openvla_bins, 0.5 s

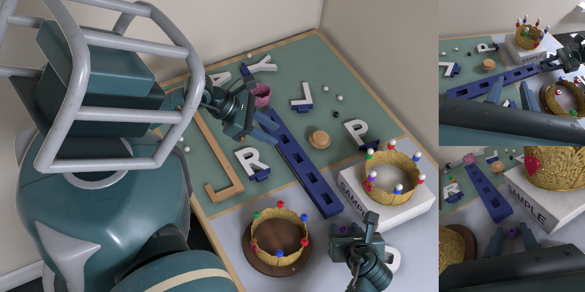R 289 191 1266, -3 -27 96, 100 -4 2, 37. L 123 -30 1275, 81 43 40, -14 80 -59, 34. Base. Camera 1145, -1 -60 -80

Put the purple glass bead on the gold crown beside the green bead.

128 128 128 128 128 128 0 128 128 128 128 128 128 80 128 128 128
